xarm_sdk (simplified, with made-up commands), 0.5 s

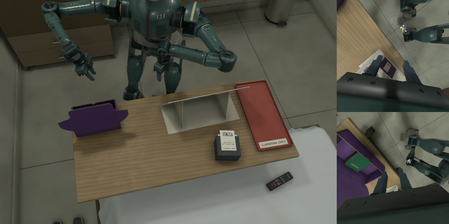R 404 -236 988, -7 32 -95, -99 -14 2, 30. L 303 123 984, 1 1 -100, -91 41 -1, 58. Base. Camera 1266 325 2283, -50 -8 -86, -23 97 4
right.set_servo_cartesian([404.1, -235.9, 987.6, 178.8, 19.1, -82.2])
right.set_gripper_position(235)
left.set_servo_cartesian([303.4, 122.8, 984.3, -179.4, 0.7, -114.1])
left.set_gripper_position(448)
base.move(0.0, 0.0, 0.0)

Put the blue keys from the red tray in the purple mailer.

right.set_servo_cartesian([401.6, -238.3, 986.8, 178.8, 16.7, -81.0])
left.set_servo_cartesian([301.7, 113.8, 984.3, -179.4, 0.3, -108.7])
left.set_gripper_position(618)
base.move(0.1, -0.1, 0.0)
